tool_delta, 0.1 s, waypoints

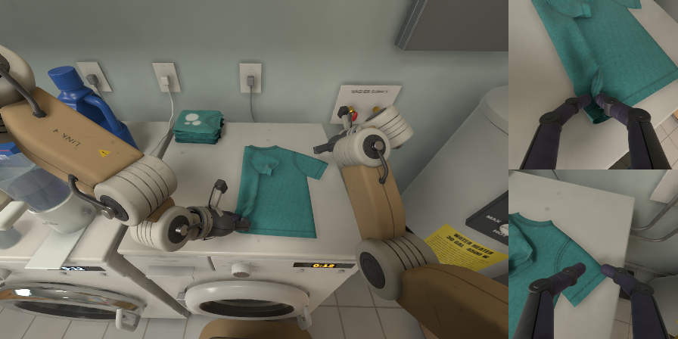R 217 405 473, -14 76 63, 98 0 22, 20, tips 0 -19 146, 0 18 146. L -38 460 270, 43 75 50, 86 -16 -49, 5, tips 0 11 146, 0 -10 146. Base. Head 3 46. Camera 478, 0 72 69, 100 0 0

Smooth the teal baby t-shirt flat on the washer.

R500501499500500500501t500498501i500500500 L498500502498499500506t500502500i500496501 B500500500 E499500
